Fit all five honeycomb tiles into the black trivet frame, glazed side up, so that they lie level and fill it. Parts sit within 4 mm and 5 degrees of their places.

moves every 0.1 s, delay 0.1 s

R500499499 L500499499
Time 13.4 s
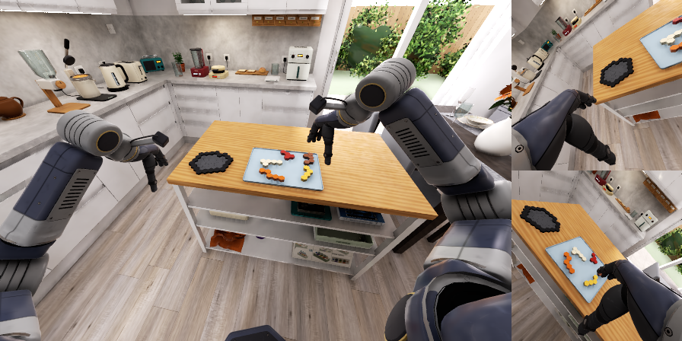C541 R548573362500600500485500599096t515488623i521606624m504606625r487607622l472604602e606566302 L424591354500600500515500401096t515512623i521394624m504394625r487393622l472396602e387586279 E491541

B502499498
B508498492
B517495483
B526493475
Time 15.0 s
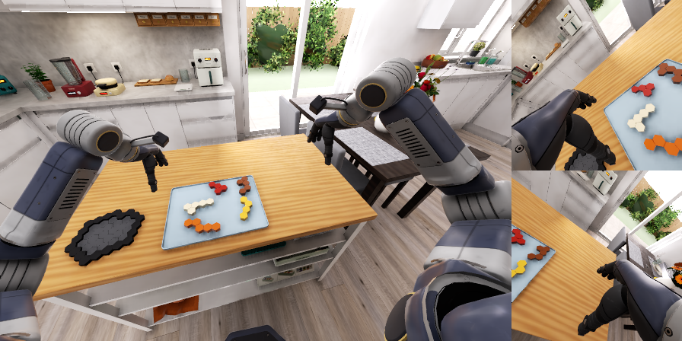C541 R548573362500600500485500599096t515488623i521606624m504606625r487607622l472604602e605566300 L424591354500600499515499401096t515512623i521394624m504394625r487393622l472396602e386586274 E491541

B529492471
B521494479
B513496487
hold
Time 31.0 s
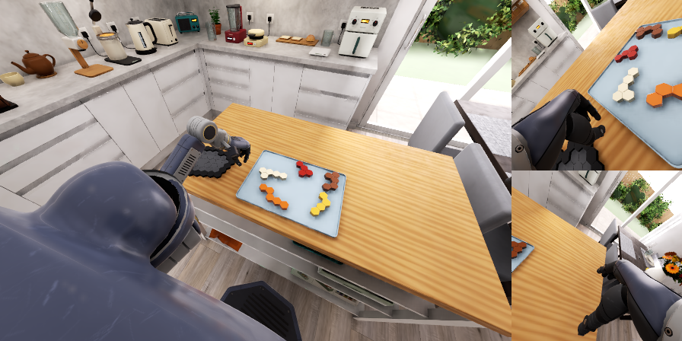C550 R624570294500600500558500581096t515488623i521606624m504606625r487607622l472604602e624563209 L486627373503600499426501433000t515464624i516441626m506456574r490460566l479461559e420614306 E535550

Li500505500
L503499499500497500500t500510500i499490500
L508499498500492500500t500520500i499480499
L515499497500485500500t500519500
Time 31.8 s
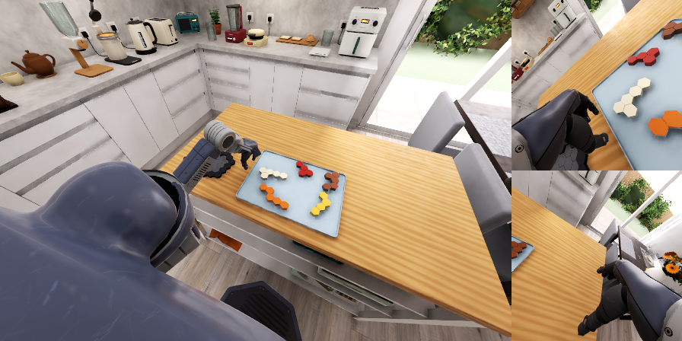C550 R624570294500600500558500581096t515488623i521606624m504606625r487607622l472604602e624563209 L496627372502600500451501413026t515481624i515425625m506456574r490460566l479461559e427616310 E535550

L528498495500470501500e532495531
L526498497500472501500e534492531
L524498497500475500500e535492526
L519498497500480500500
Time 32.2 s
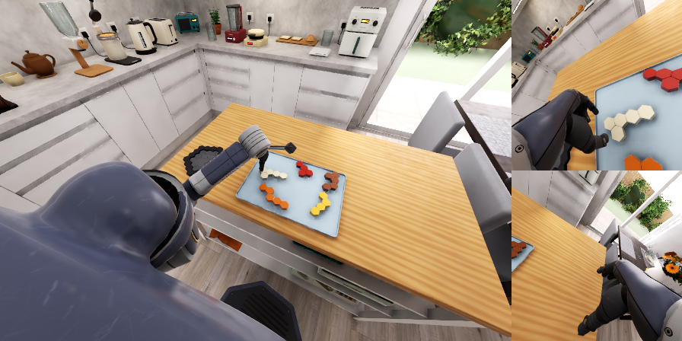C550 R624571294500600500558500581096t515488623i521606624m504606625r487607622l472604602e623563209 L508626370500600501493501400027t515482624i515425625m506456574r490460566l479461559e441615322 E535550

L512499498500486501500
L506499499500492500500
hold
L499500499
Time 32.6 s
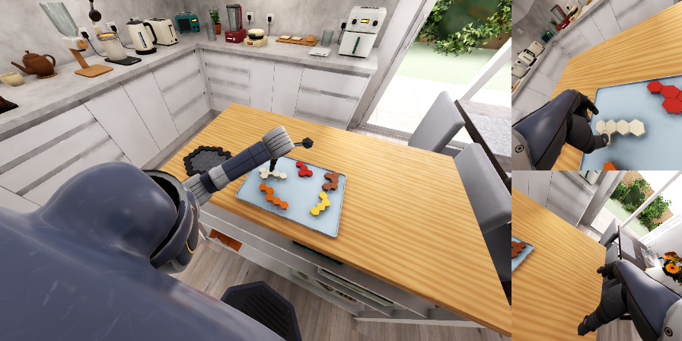C550 R624571294500600500558500581096t515488623i521606624m504606625r487607622l472604602e623563209 L514626370500600501515501401027t515482624i515425625m506456574r490460566l479461559e451613328 E535550

hold
hold
hold
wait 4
L500505499
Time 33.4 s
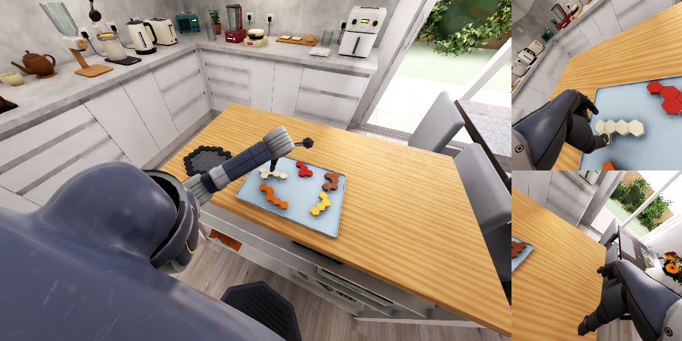C550 R624571294500600500558500581096t515488623i521606624m504606625r487607622l472604602e623563209 L514626370500600501516501401027t515482624i515425625m506456574r490460566l479461559e451613328 E535550

L500511499
L500518500501499500500
L500523500
L500520500500499500500
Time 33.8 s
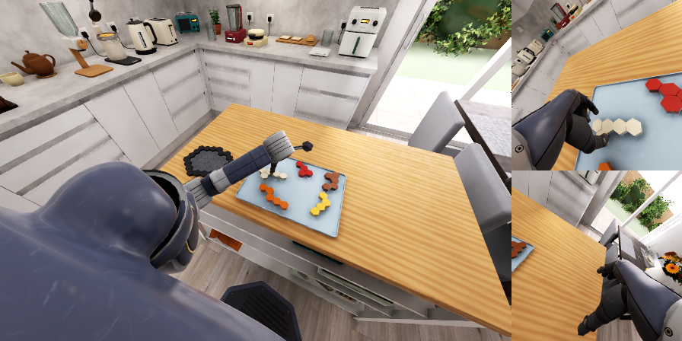C550 R624571294500600500558500581096t515488623i521606624m504606625r487607622l472604602e623563209 L514632370500600502516501401027t515482624i515425625m506456574r490460566l479461559e450617324 E535550

L499513500
L499508499e498501499
L499505499
L499502500
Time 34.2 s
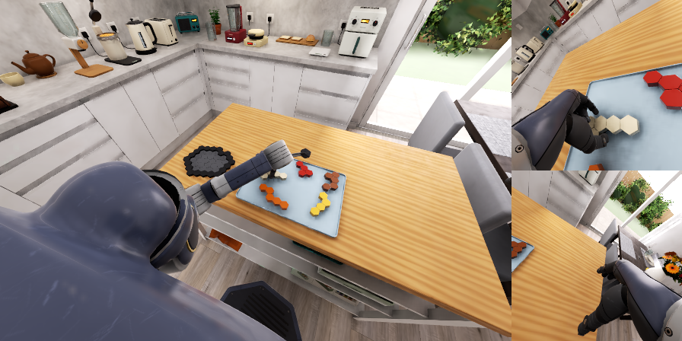C550 R624570294500600500558500581096t515488623i521606624m504606625r487607622l472604602e623563209 L515638370500600501517501401027t515482624i515425625m506456574r490460566l479461559e450618322 E535550

hold
L499501499
hold
hold
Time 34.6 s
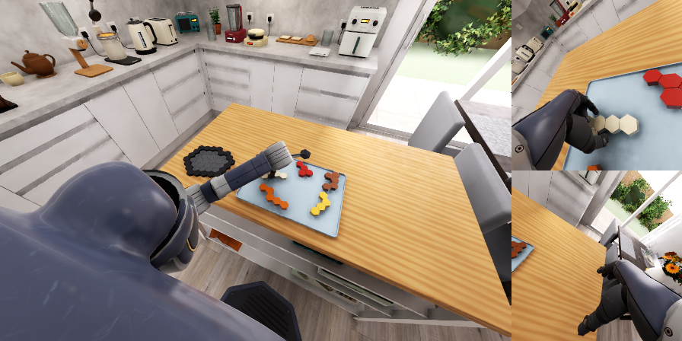C550 R624570294500600500558500581096t515488623i521606624m504606625r487607622l472604602e623563209 L514638370500600501517501401027t515482624i515425625m506456574r490460566l479461559e449618322 E535550

hold
Lt500493500i500504500
L500499499
Lt500494500
L500500499t500495500i500503500
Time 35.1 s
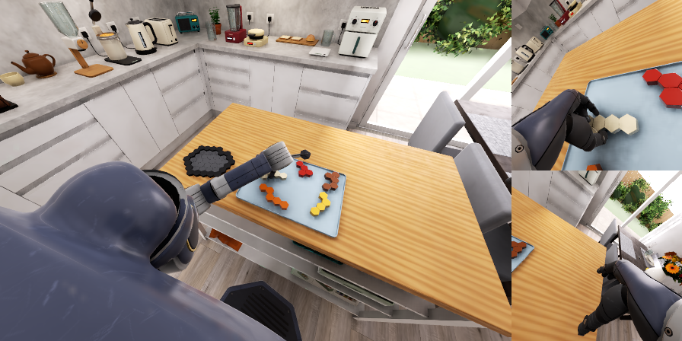C550 R624570294500600500558500581096t515488623i521606624m504606625r487607622l472604602e623563209 L515638370500600501517501401019t515476625i515428625m506456574r490460566l479461559e449618322 E535550

Lt500496500i500503500
Lt500496500i500503500
Lt500495500i500503500
Lt500501500i500504500
Lt500494498i500505499m500500499
Lt501488496i501511497m500500497r500500497l500499498
Lt502481495i502515496l501500497
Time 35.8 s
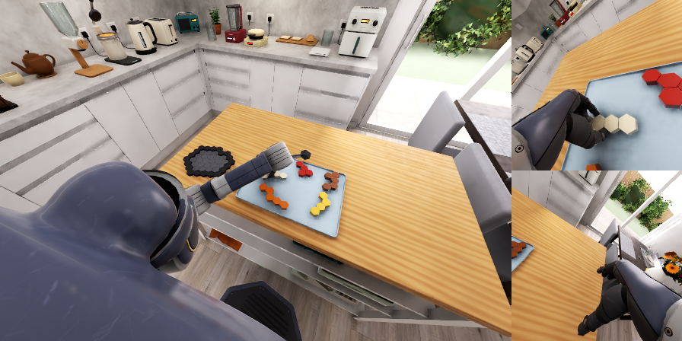C550 R624570294500600500558500581096t515488623i521606624m504606625r487607622l472604602e623563209 L515639370500600501517501401013t515472624i515432625m506456574r490460566l479461559e449618322 E535550

Lt502483495m500500497l501499497
Lt501483495i502515496m500500497r500500497l501499498
Lm500500497l500500498
Lm500500497r500500497l500500498
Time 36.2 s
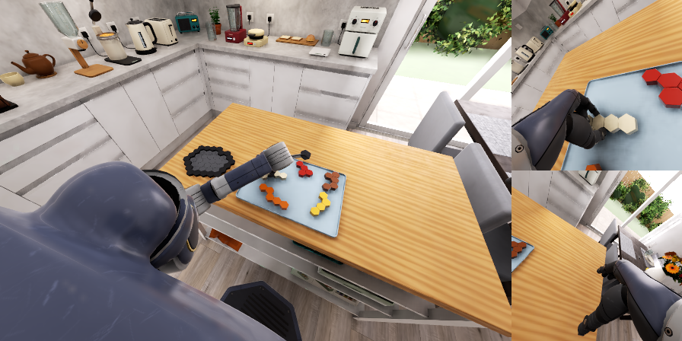C550 R624570294500600500558500581096t515488623i521606624m504606625r487607622l472604602e623563209 L515639370500600501517501401012t515470624i516432625m506456569r491460561l479460555e449618322 E535550

hold
Lm500500497r499500497l500499498
hold
Lt502484495m500500497r500499498l500499498
hold
